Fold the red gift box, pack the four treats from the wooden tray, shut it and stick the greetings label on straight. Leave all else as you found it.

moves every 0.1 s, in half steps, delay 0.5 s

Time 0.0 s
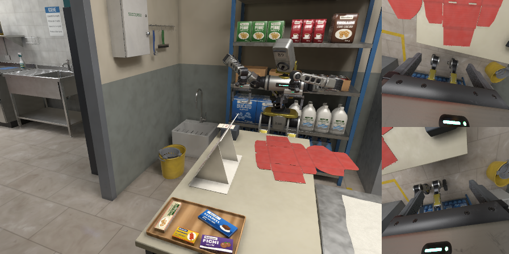C521 R594623694500600500407500537110e578554763 L667621641500600500407500537110e737582649

hold
R500496500 L500496500
R500484500e500484500 L500484500e500484500
R500468500e500466500 L500466500e500466500
R500454500e500456500 L500454500e500454500
R500446500e501454501 L500446500e499452501
R500448500e501454501 L500448500e499454501
R500456500e500456500 L500456500e500456500
R500458500e500456500 L500458500e500456500
R500458500e500458500 L500460500e500458500
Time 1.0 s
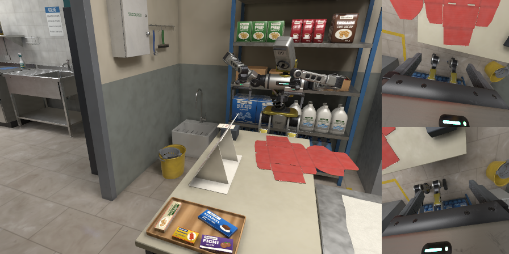C521 R594618694500600500407500537110e578551763 L667616641500600500407500537110e737578649

R500458500e500458500 L500458500e500458500
R500462500e499458499 L500462500e500460500
R500472500e497460497 L500470500e501464499
R500486500
hold
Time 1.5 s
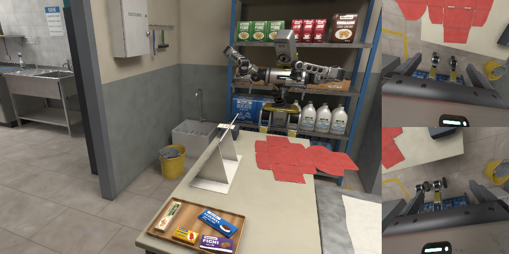C521 R594605694500600500407500537110e578539763 L667603641500600500407500537110e737566649

hold
hold
hold
hold
L499500501
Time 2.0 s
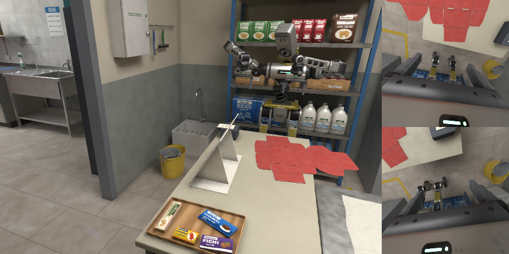C521 R594598694500600500407500537110e578529763 L667596641500600500407500537110e737557649

R500500500 L497500506503498503500
L497504511507496505500
L495506518511494506500e510502499
L492508526517494509500e513500499
L490508533519490512500e516500499
L488506540523486514500e518502499
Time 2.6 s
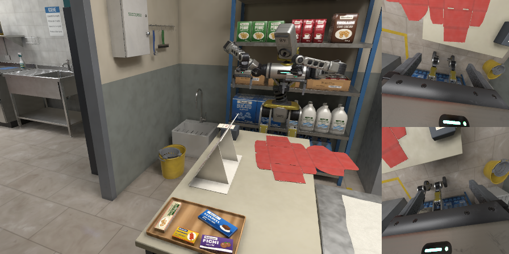C521 R594597694500600500407500537110e578529763 L667596641500600500407500537110e737557649

L485502546529484514500e521504500
L485498552535480517500e523506498
L482492557540474518500e528508499
L479484560544468516500e530506500
L473472560552464515500e528504501
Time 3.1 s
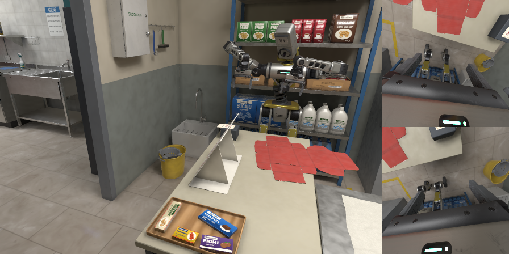C521 R594598694500600500407500537110e578529763 L665598648491599513405487529110e739558649

L467456556557458516500e532502503
L464442549563450513500e535504503
L461426538572444511500e537502505
L459410523580438508500e538500506
L459398502586434503500e539500508
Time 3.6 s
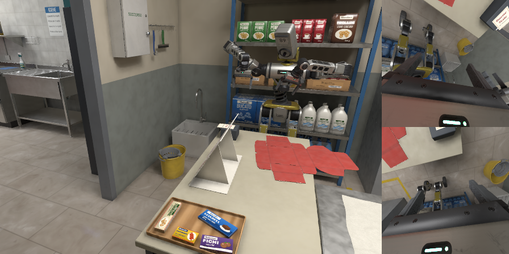C521 R594597694500600500407500537110e578529763 L659596663470586542405468498110e746559648

L460390480594432499500e538496509
L465388456601432498500e536496510
L473392435606434498500e535494512
L486402416613436497500e536492513
L498414399620438499500e538492515
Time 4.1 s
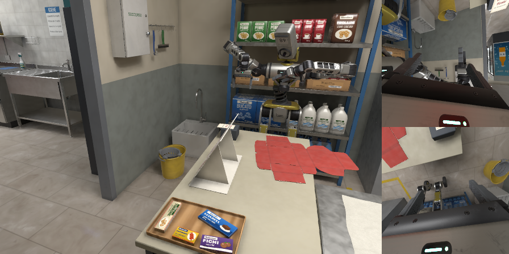C521 R594597694500600500407500537110e578529763 L649577672434546560427482434110e755559650

L511432387623442502500
L524454378626444505500
L539478376628444508500
L553502382628446511500
L565524393627446512500e533494519
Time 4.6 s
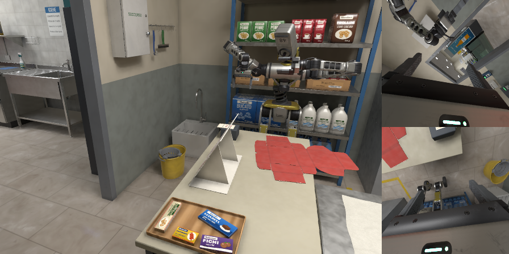C521 R594597694500600500407500537110e578529763 L642549656404500530477562425110e764557653

L574542406625444516500e532490520
L583560425621442517500e530494518
L588574445617442519500e530496518
L592582468611440518500e527498518
L593586489604438516500e525496518
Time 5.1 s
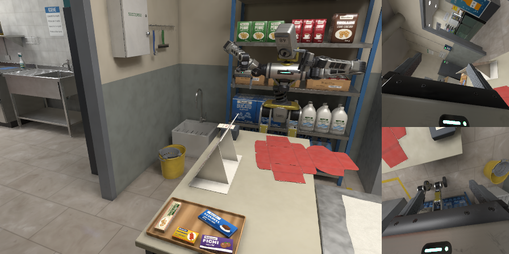C521 R594598694500600500407500537110e578529763 L654543622407496464483593534110e775556658

L593584510596438513500e526496520
L591580529590438510500e522496518
L588574544583438506500
L585568555576440501500
L582558564569444499500
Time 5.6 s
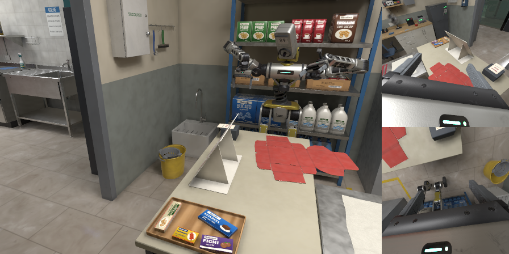C521 R594598694500600500407500537110e578529763 L678562610434539436437518576110e783555663

L577548570563446495500
L573538572556450490500
L566528570549454488500
L560520567542460486500
L556514562538464485500e511494512
